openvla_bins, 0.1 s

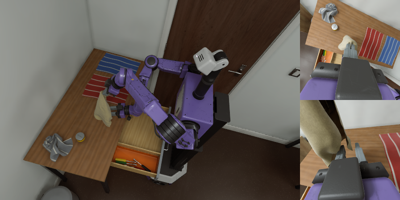R -290 78 1223, -99 6 11, 1 -82 57, 33. L -245 -40 985, -63 34 70, 8 -87 49, 2. Base. Camera 1365, 14 -56 -82

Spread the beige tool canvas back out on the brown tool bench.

127 128 128 128 128 128 88 128 128 128 128 128 128 8 128 128 128
